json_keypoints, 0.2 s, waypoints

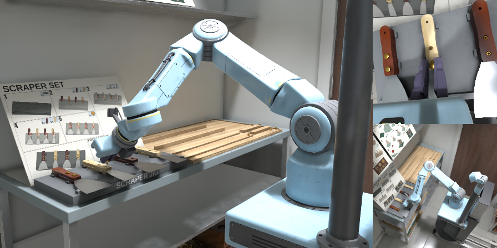R 547 243 70, 71 1 -71, 0 -100 -1, 10. Base. Camera -248 843 363, 64 -74 -20, -76 -65 0
{"arm": {"points": [462.2, 241.5, 154.6, 547.0, 257.9, 70.0, 547.2, 227.7, 69.6]}, "base": [0.0, 0.0, 0.000]}

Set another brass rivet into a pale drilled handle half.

{"arm": {"points": [467.9, 242.7, 144.6, 553.7, 253.6, 60.7, 553.7, 233.3, 60.6]}, "base": [0.1, 0.0, 0.000]}
